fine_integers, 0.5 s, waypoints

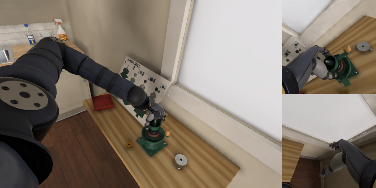R 546 17 549, 0 0 -100, 100 0 0, 96, tips 15 -12 123, 21 106 124, 4 106 125, -13 107 122, -28 104 102. L 441 432 147, 0 0 -100, -95 -30 0, 70, tips 15 -4 124, 23 -89 125, 7 -89 125, -10 -40 66, -22 -39 60. Camera 195 12 661, 30 75 -59, 94 -34 5
54627,1743,54890,22210,22214,-5,9600,1493,-1202,12307,2112,10563,12425,394,10631,12533,-1256,10667,12163,-2816,10434,10224,44103,43237,14749,25303,-18601,-33,6983,1486,-436,12446,2345,-8897,12539,656,-8941,12506,-1019,-4000,6605,-2169,-3872,5964

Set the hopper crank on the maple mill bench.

54640,1738,54880,22207,22217,-4,9600,1492,-1200,12307,2113,10562,12425,393,10631,12533,-1256,10666,12164,-2816,10434,10224,44071,43249,14751,25314,-18596,-44,5601,1497,-1132,12447,2343,-8069,12539,653,-8121,12508,-1029,-4035,6545,-2151,-3921,5940
